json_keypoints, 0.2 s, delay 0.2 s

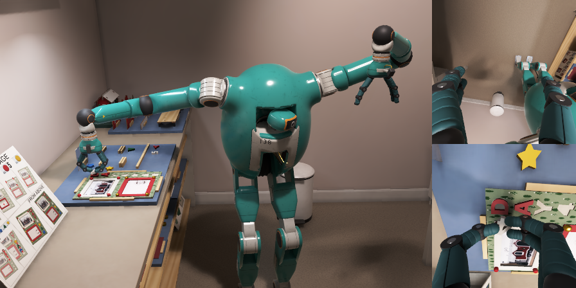R 68 -748 54, 1 1 -100, 5 100 1, 9, tips 0 -16 130, 12 9 130, -12 11 131. L 268 348 335, 0 0 -100, 0 -100 0, 126, tips 0 75 145, 12 -74 147, -12 -74 147. Base. Camera 1666 -434 745, -93 11 -35, 13 99 -3
{"right": {"points": [66.9, -748.8, 173.6, 67.0, -762.4, 53.5, 68.4, -733.8, 53.7], "thumb": [0.0, -15.7, 130.2], "index": [11.5, 8.9, 130.4], "middle": [-11.5, 11.2, 131.0]}, "left": {"points": [268.2, 347.9, 455.0, 268.2, 274.9, 335.0, 268.2, 421.0, 335.1], "thumb": [0.0, 75.1, 145.5], "index": [11.5, -74.1, 146.5], "middle": [-11.5, -74.1, 146.5]}, "base": [0.0, 0.0, 0.000]}

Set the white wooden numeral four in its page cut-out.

{"right": {"points": [61.4, -685.0, 173.7, 56.5, -690.8, 53.6, 70.5, -676.6, 54.0], "thumb": [0.0, -8.7, 126.2], "index": [11.5, 6.8, 129.3], "middle": [-11.5, 4.2, 126.0]}, "left": {"points": [268.3, 347.9, 455.0, 268.3, 274.9, 335.0, 268.3, 421.0, 335.1]}}
